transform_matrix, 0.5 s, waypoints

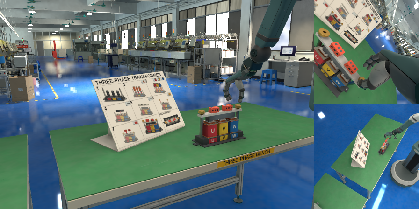R 223 -445 181, -10 -9 -99, 48 -88 4, 43, tips 15 17 124, 23 76 126, 6 76 125. Base. Camera 689 616 416, -11 -97 -23, -99 11 -1
matrix: 0.872 0.480 -0.099 0.223 0.472 -0.877 -0.095 -0.445 -0.132 0.036 -0.991 0.181; gripper: 0.043; thumb: 0.015 0.017 0.124; index: 0.023 0.076 0.126; middle: 0.006 0.076 0.125
base: 0.000 0.000 0.000

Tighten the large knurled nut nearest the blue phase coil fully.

matrix: 0.733 0.637 -0.237 0.198 0.604 -0.771 -0.203 -0.453 -0.312 0.006 -0.950 0.150; thumb: 0.014 0.017 0.124; index: 0.024 0.076 0.126; middle: 0.006 0.075 0.125
